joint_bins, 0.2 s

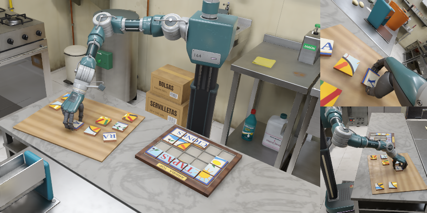R joints 48 84 -73 97 59 -33 36, 501 -449 25, 0 0 -100, 99 -11 0, 49, tips 15 15 125, 23 79 126, 6 79 125, -10 40 61, -21 40 55. Torso joints 764. Base. Camera 1572 273 897, -82 -26 -52, -34 94 6

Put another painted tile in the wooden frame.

129 130 129 131 130 125 127 92 128 128 128 128 128 128 128 128 128 128 128 127 128 128 127 128 128 128 128
